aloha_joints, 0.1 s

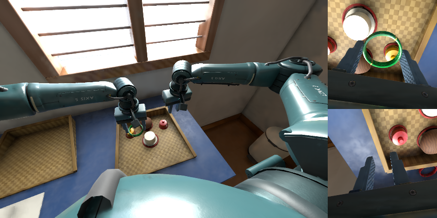R joints 84 53 -91 112 -104 81 -119, 457 -217 133, 17 0 -99, 1 100 0, 28. L joints 92 8 -106 87 -86 74 -112, 439 -28 101, 0 0 -100, 17 99 0, 63. Torso joints 366. Base. Camera 105 -30 536, 65 -26 -71, -37 -93 0
[1.614, 0.133, -1.855, 1.511, -1.509, 1.293, -1.950, 0.57, 1.470, 0.924, -1.591, 1.956, -1.813, 1.412, -2.081, 0.25, 0.366, 0.000, 0.000, 0.000]

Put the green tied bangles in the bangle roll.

[1.569, 0.005, -1.858, 1.430, -1.529, 1.279, -1.952, 0.54, 1.470, 0.924, -1.591, 1.956, -1.813, 1.411, -2.082, 0.25, 0.366, 0.000, 0.000, 0.000]
